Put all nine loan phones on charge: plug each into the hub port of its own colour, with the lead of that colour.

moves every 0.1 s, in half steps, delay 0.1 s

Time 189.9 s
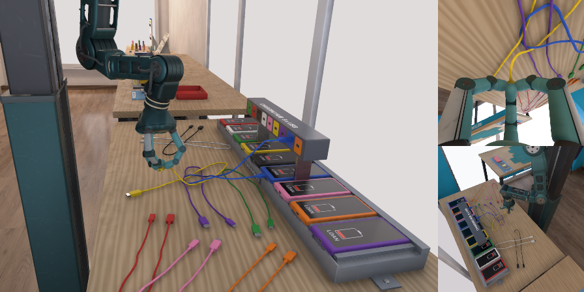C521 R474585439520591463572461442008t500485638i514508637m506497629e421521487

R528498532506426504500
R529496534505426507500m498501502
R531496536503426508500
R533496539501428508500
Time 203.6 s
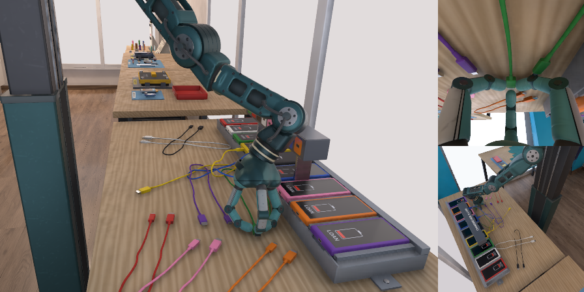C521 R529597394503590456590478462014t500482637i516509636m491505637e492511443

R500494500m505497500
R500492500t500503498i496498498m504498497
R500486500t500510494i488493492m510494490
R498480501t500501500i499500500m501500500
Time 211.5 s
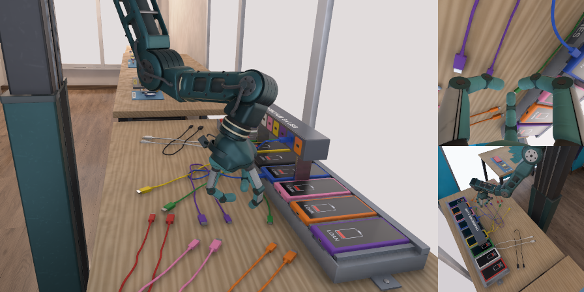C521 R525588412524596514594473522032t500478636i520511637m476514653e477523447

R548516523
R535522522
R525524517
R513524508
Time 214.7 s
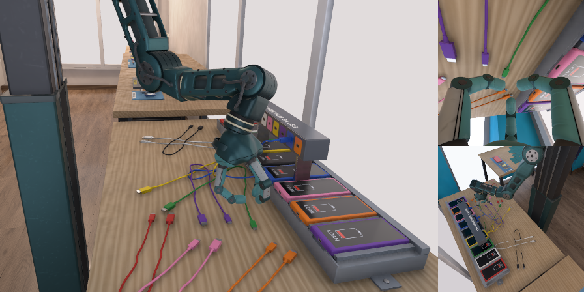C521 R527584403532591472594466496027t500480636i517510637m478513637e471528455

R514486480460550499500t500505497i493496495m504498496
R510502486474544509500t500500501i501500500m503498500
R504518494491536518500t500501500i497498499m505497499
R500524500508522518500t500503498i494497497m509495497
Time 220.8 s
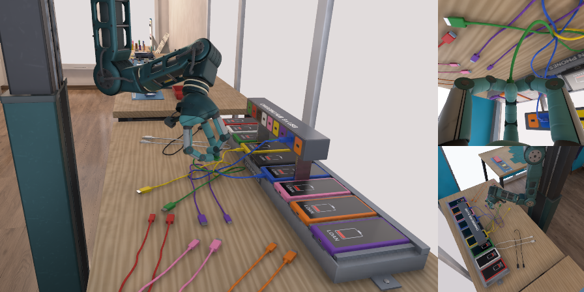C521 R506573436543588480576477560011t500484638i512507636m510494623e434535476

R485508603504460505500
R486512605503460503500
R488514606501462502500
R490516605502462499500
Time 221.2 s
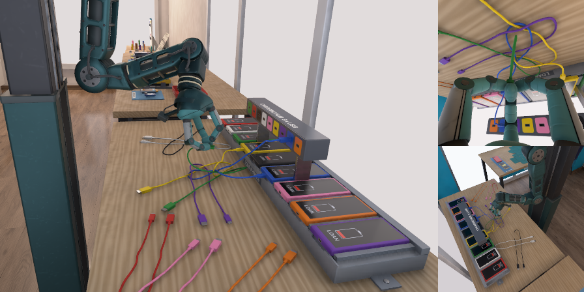C521 R503575458544590493557478579011t500484638i512507636m510494623e424534473

R493518606502462499500
R495520606502462499500
R495522606502462499500
R499524600503466501500
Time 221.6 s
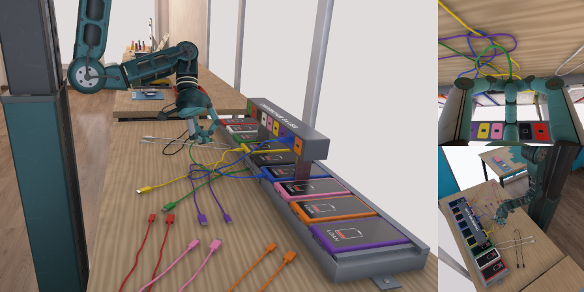C521 R502579480545589505533478592011t500484638i512507636m510494623e423533465

R504528592501472504500t500518485i481489483
R517534574500480506500
R529540553500490511500
R537534534499496509500
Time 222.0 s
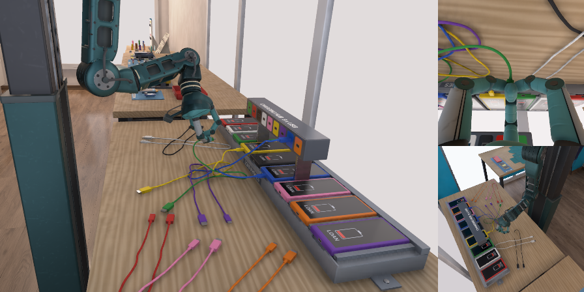C521 R504586496539591511520480596011t500484638i512507636m510494623e433535468

R536520519500498506500t500517486i482489485m498501502
R524508509t500516486i484490486m497502502
R511502502t500512489i488493491m494504505
Rt500510491i492495494m492505506
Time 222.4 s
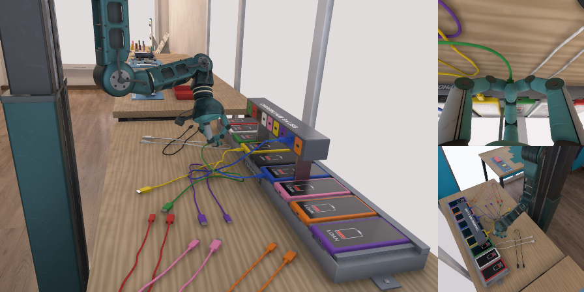C521 R510589499537592511520481596009t500484638i512507637m507496625e438535472

Rt500510492i492495494
Rt500509493i491494493m496502503
hold
Rt500507495i489493492
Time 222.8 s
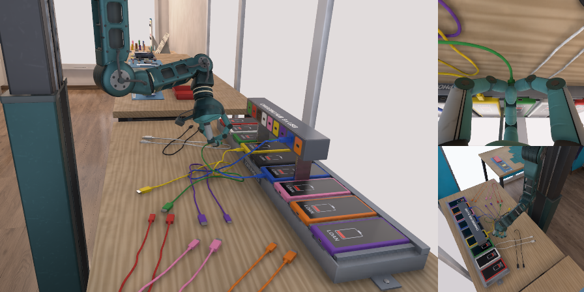C521 R510589499537592511520480596005t500485636i514508638m502499629e438535472

hold
hold
R507500508503502503500
R519498519507504508500
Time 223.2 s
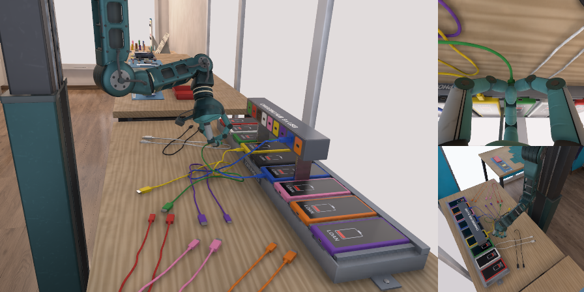C521 R510589499536592512520480596005t500485636i514508638m502499629e439535472

R530498530510504511500
R533498535513504512500
R532498531510502511500
R531498521507502508500
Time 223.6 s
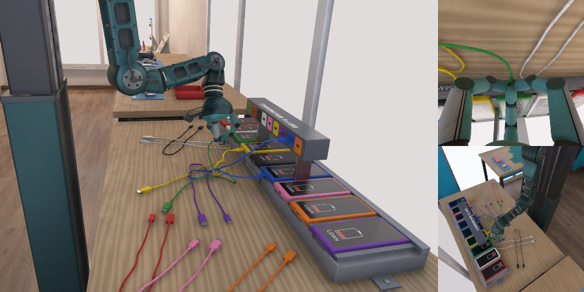C521 R516588506529594518525474593005t500485636i514508638m502499629e448535478

R525500510
R519500506
R511500502
R507500502
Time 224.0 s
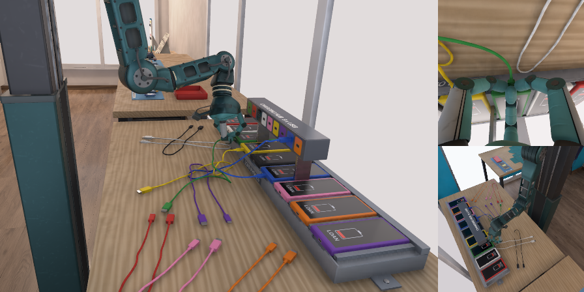C521 R520588508527594519526474593005t500485636i513508638m502499629e452535480

Rt500509494i486492489m502499499
Rt500510493i484491487m503498497
Rt500512491i482490484m506497495
Rt500517487i476486476m510494489
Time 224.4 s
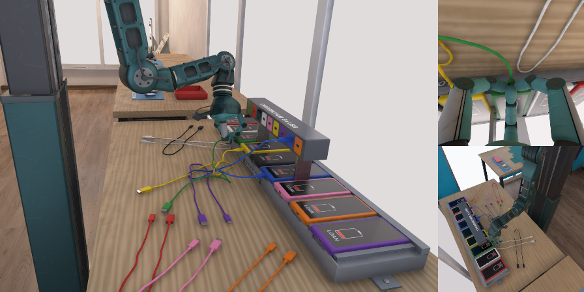C521 R520588508527594519526474593007t500485636i514508638m504498627e452535480

Rt500520484i473485471m512493487
Ri473485471m508495492
Rt500522483i471484469m505497498
Rm501500504
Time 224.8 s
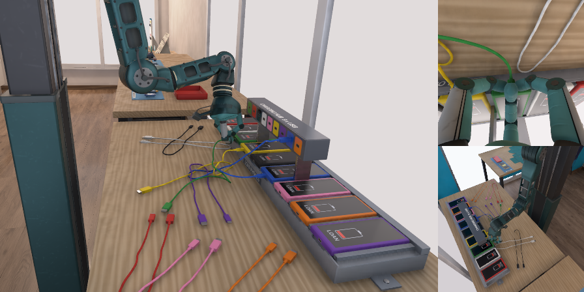C521 R520588507527594519526474593015t500485636i514508637m515492617e452535480

R507498502
R510500503i471484469m500500501
R512500504
R515500505
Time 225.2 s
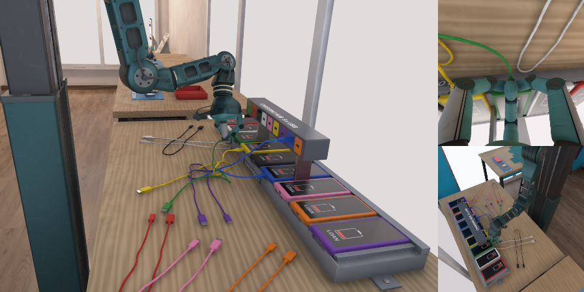C521 R520589508527594519526474593015t500486637i514508638m515491620e453534480

R517498505
R519498506
R522498507
Ri470484468
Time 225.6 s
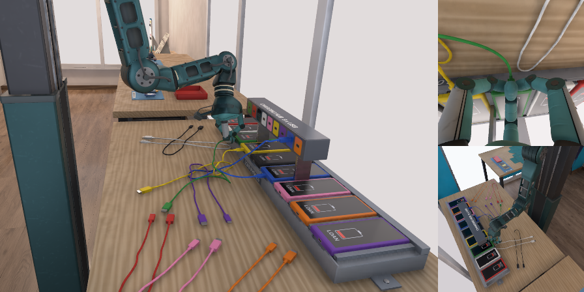C521 R522588508527594519526474593015t500486637i514508638m515491620e454534481

hold
R506500500
R499500498
R495500498
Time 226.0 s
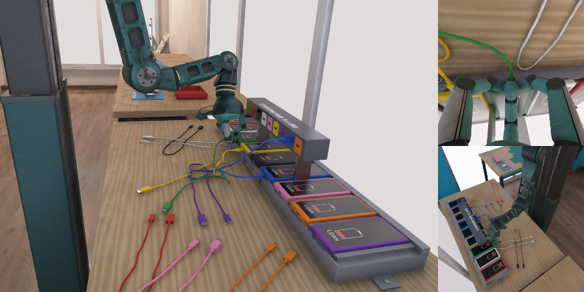C521 R522588508527594519526474593015t500486637i514508638m515491620e454534481

hold
Rt500518486i473486473m497502503
Rt500514489i476488479m494504506
Rt500511493i480491484m491505508
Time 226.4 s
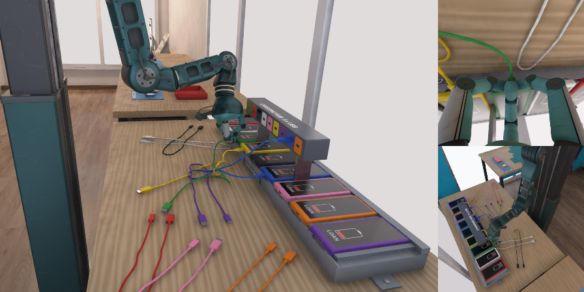C521 R522588508528594519526473593013t500486637i514508638m513493622e453534481

R498500501t500505496i490495493m498501502
R503500501t500500499i499500500m504497496
R502500499501500497500t500499500i501500500m505497495
R500500500502500493500t500498500i502501500m503498496
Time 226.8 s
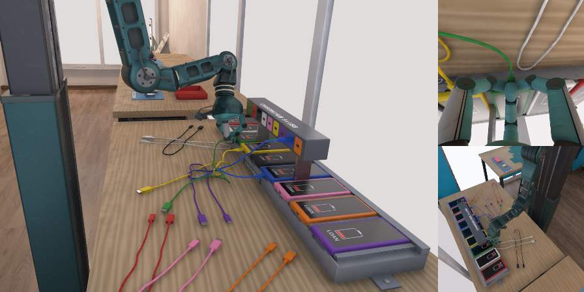C521 R522588508528594519525473593013t500485637i514508638m512493622e453534481

R489494498502502489500t500498500i503502500m499500498
R477484495504502486500t500496500i504502500m497501500
R463472490506502481500t500492500i507504499m483510509
R456460488505504479500m474515513
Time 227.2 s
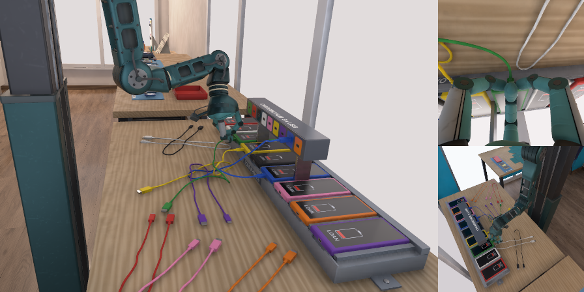C521 R518585507538590521524468592017t500481637i518510638m509495622e445535476

R451456468505506483500t500496500i503502499m475515513
R454458442504508492500t500500499i499499499m482511508
R458466417502512499500m490506504
R462474403499518504500
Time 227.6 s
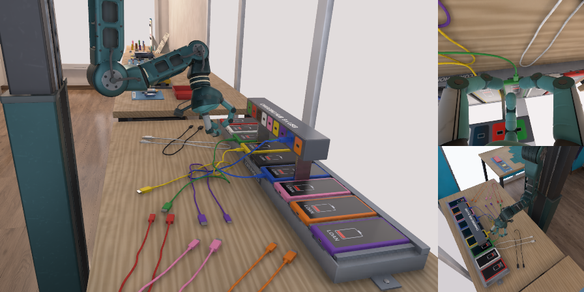C521 R509576496545587521527464589026t500478636i520512637m484509635e431535468

R466480397498522507500m497502501
R470484396499526509500m498501501
R473490393499530509500
R473494393496532508500
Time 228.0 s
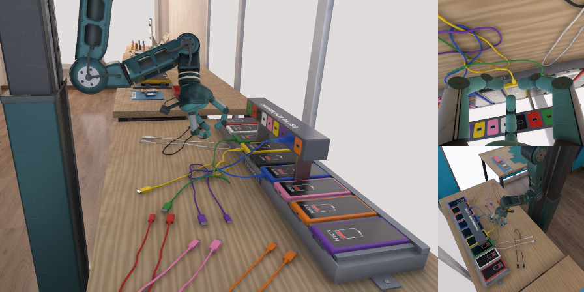C521 R502573474543589513544466583028t500478636i519511637m481511636e422533471

R473494393496534508500
R469496394496534508500
R465498394498534505500
R461498395497534503500
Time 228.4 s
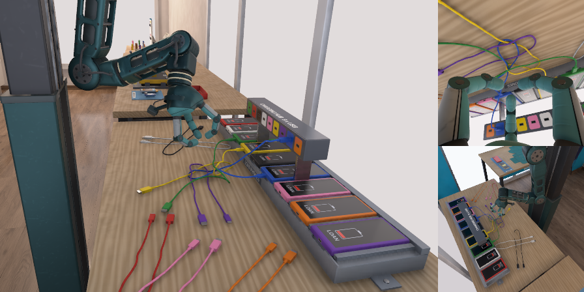C521 R495572452541591502564469571028t500478636i519511637m481511636e421533479

R457500396498536505500
R454502398498536505500
R452502398497536503500
R450500399495536504500
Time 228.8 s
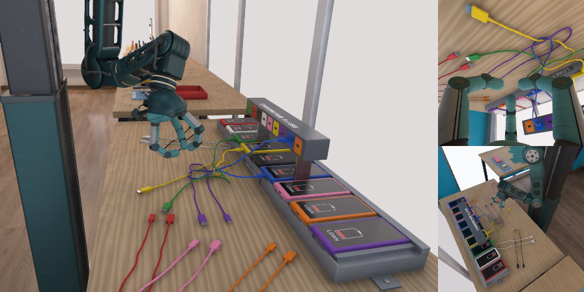C521 R485572430538592492580471552028t500478636i519511637m481511636e428534485

R449500401495536504500
R447500402497536503500
R444500401498538505500
R444498401498538505500
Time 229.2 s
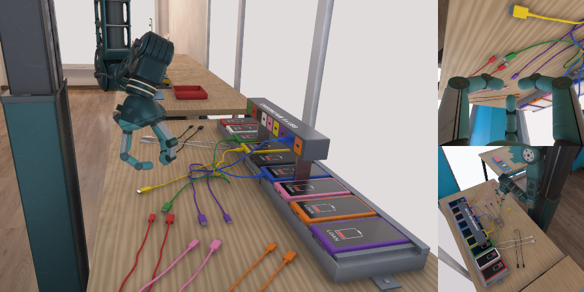C521 R473572410533592481592474531028t500478636i519511637m481511636e438535480

R444498401498540505500
R443498403499540503500
R443496403499540503500
R442496406498538505500
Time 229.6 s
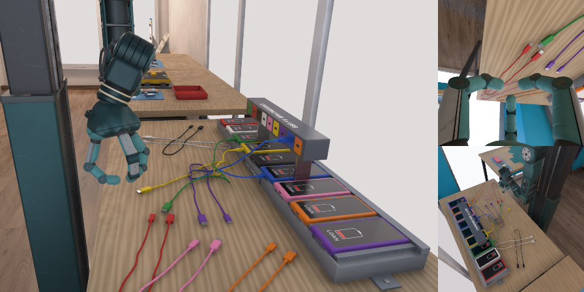C521 R461571390525593472597475504028t500478636i519511637m481511636e444535465

R440496407498538505500
R440496407498540505500
R441494408499542503500
R439492409499542504500
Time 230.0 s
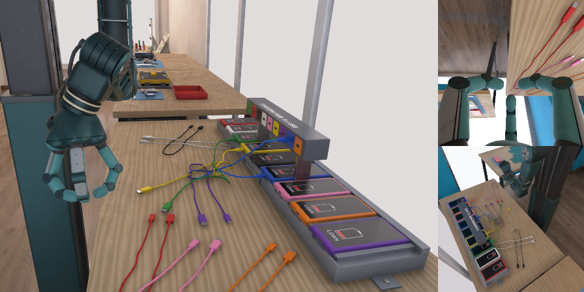C521 R448570370513593466595478476028t500478636i519511637m481511636e446531448

R435488410499546504500
R435484410499548504500
R439480415501550504500
R443476420503552503500
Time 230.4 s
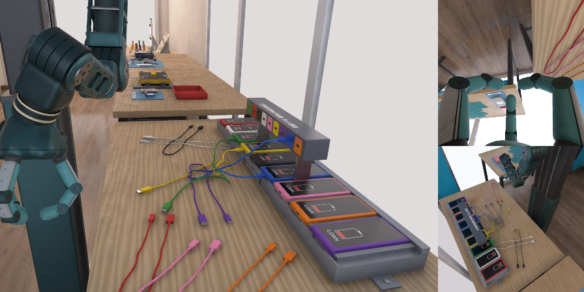C521 R434567351499593464582480446028t500478636i519511637m481511636e445521427

R452478436503544503500
R465484455501532504500
R481492477501518502500
R493494492500508500500
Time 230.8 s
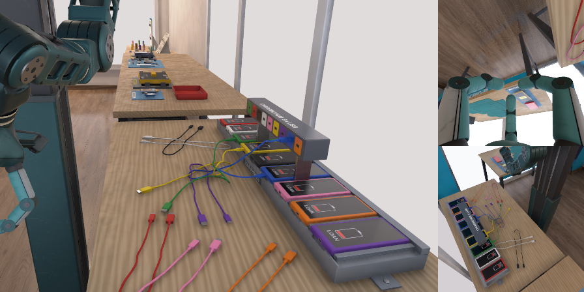C521 R426564341488594468566483427028t500478636i519511637m481511636e443510413

R498498501
hold
hold
R500494500e500494500
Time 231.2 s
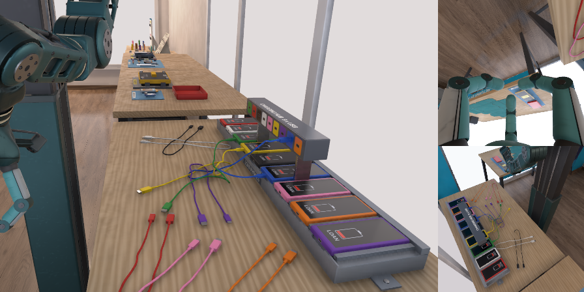C521 R426564341488594468565483426028t500478636i519511637m481511636e443509412

R500480500e500480500
R500464500e500464500
R501456502e500456500
R501456502e500454500
